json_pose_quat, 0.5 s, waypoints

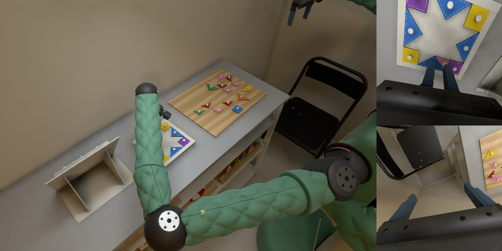R 698 -324 307, 0 0 -100, 0 100 0, 110. L 682 559 71, 0 0 -100, -24 97 0, 19. Camera 5 847 912, 54 -38 -75, -58 -81 -1
{"right": {"position": [0.698, -0.324, 0.307], "rotation": [0.001, 0.000, -1.000, 0.001], "gripper": 0.110}, "left": {"position": [0.682, 0.559, 0.071], "rotation": [0.002, -0.118, 0.993, 0.001], "gripper": 0.019}}

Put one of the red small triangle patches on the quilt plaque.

{"right": {"rotation": [0.000, 0.000, -1.000, 0.001]}, "left": {"position": [0.672, 0.377, 0.074], "rotation": [-0.002, -0.150, 0.989, 0.001], "gripper": 0.023}}
